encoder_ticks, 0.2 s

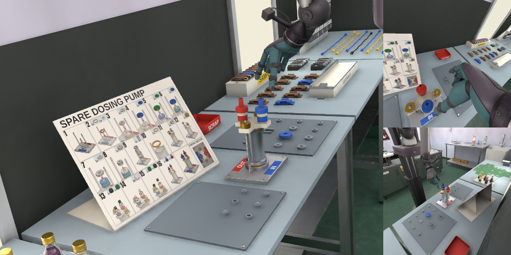R joints 1 59 -6 129 10 -51 47, 466 -56 1047, 33 26 -91, 65 -76 2, 72, tips 15 -12 123, 15 106 124, 6 44 74, -10 40 66, -22 39 60. Torso joints 975. Base. Camera -12 1119 1369, 50 -80 -32, -86 -49 -13
2056,2716,1975,3514,2159,1472,2579,72,15,-12,123,15,106,124,6,44,74,-10,40,66,-22,39,60,975,0,0,2048

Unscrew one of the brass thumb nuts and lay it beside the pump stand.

2109,2739,2002,3524,2160,1429,2593,72,15,-12,123,15,106,124,6,44,74,-10,40,67,-21,40,60,975,0,0,2048
